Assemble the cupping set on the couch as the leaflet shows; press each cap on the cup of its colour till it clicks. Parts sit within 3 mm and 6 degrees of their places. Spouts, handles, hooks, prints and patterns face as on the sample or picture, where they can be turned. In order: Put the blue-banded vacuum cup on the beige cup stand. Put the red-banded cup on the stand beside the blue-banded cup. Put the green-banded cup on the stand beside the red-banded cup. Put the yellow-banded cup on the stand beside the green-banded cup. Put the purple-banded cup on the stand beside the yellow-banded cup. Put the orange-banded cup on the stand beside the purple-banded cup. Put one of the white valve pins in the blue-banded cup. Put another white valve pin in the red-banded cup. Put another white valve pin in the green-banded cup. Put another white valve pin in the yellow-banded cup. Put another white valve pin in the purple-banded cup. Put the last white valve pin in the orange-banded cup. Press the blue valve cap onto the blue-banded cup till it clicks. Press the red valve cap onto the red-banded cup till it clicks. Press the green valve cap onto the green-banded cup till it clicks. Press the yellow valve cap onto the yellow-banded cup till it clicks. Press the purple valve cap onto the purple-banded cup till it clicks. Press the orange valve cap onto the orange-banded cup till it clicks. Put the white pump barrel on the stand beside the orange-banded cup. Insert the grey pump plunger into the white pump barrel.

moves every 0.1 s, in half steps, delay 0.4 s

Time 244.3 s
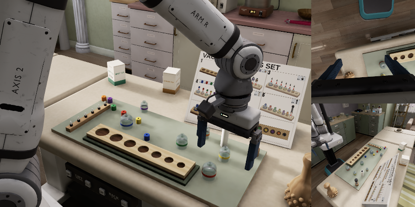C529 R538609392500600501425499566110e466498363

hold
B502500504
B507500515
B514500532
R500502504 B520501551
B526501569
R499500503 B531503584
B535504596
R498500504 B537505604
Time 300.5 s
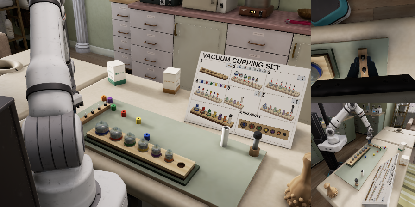C529 R417663510500600500417500555019e430528458

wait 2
R500486500
R503470498
R516458492
R534456483
R558454476
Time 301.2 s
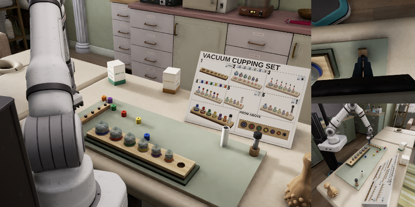C529 R417663510500600500417500555003e430528458

R574452468
R586456463
R589460461
R587466462
R580474467
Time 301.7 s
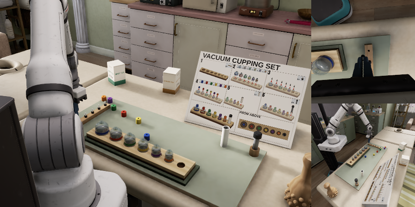C529 R423654507500600500417500555003e434521452

R561488474
R541500482
R520506490
hold
hold
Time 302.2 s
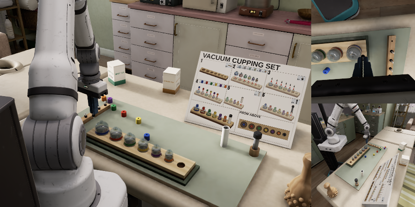C529 R442645499499600500417499555003e446511442

hold
R500498500
hold
hold
hold
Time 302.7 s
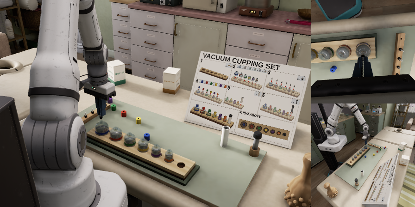C529 R450645495500600500417500555003e449511441

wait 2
R500504500
R500508500
R500512500
R500512500
R500512500
R500510500
R502508499
hold
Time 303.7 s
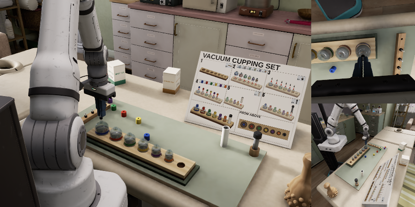C529 R450646495500600500417500555003e449511442

hold
hold
R499498498500500500517
hold
R500500500
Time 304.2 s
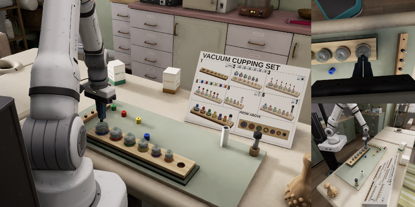C529 R450648495500600500417500555003e449512443

hold
hold
hold
hold
hold
R500486500
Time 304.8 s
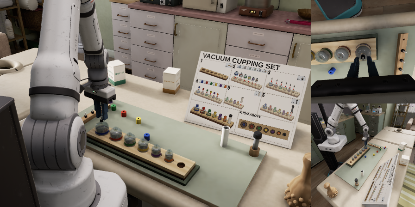C529 R450648495500600500417500555020e449512443

R497474502
R486464511
R470468523
R448484542
R430506558
R419524567
R419536567
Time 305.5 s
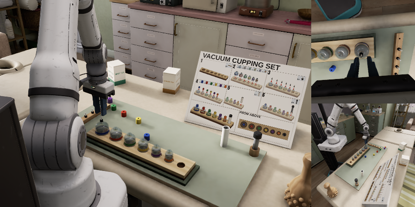C529 R448643497500600500417500555020e449511441

R425546561
R434554553
R454556536
R476548518
R493528507
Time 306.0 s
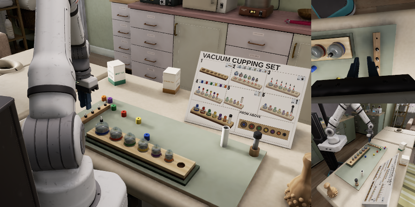C529 R430647511500600500417500555020e440517449

hold
hold
hold
hold
R500506500
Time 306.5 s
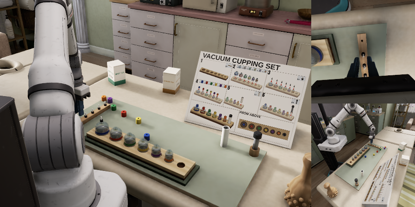C529 R422658518500600499417500555020e434528459

R499514498
R499520498
R500522500
R502518499
R500514500
hold
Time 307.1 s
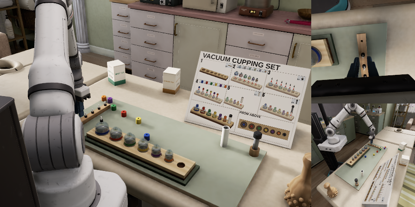C529 R422659518500600500417500555020e434529459

hold
hold
R502498499500500500480
hold
R500500500
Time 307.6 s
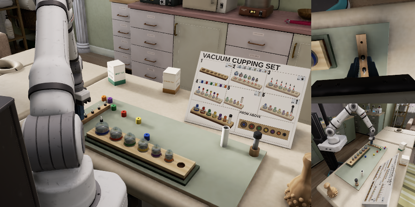C529 R422663518500600500417500555020e433532461

hold
hold
hold
hold
hold
hold
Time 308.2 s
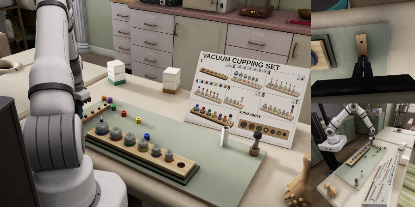C529 R422663518500600500417500555003e433531461

hold
R500502500
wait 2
R499488498
R501470497
R505446497
R514430492
R528420478
R548418463
R565430450
R576448441
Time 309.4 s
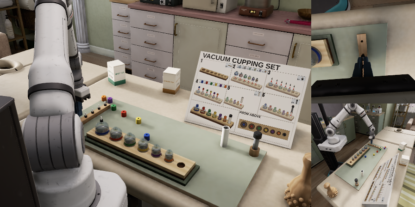C529 R422658518500600500417500555003e434528458

R585466436
R588478433
R589488431
R587498432
R583512437
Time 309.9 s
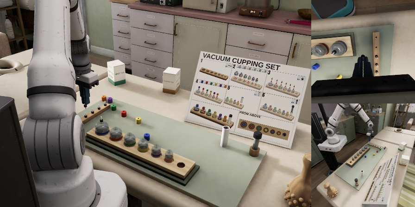C529 R435640508499600500417499555003e442513444

R576528444
R551538461
R527540479
R509528492
hold
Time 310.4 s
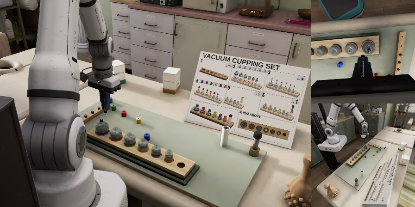C529 R457638491499600500417499555003e452506434

hold
hold
hold
R500502500
R500506500
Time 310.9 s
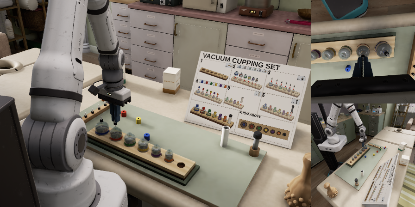C529 R464645486500600500417500555003e457508436

R500510500
R500512500
R500512500
R500512500
R500510500
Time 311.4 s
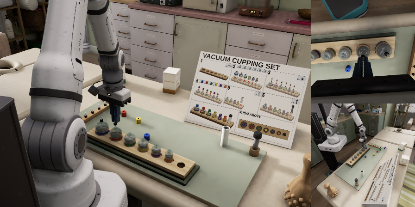C529 R464646486500600500417500555003e457508437

hold
hold
R500500500500500500517
hold
hold
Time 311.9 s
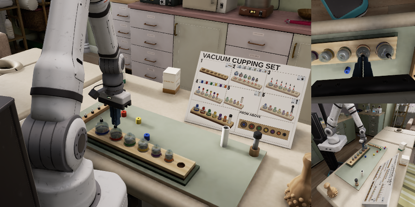C529 R464649486500600500417500555003e457510439

hold
hold
hold
hold
hold
R500488500
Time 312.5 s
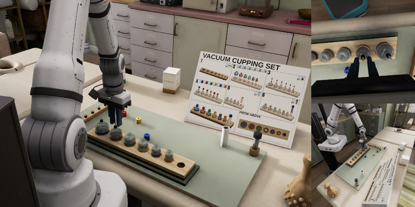C529 R464649486500600500417500555020e457510439

R497474502
R486460516
R471458532
R449472558
R431492578
R421512589
R419522590
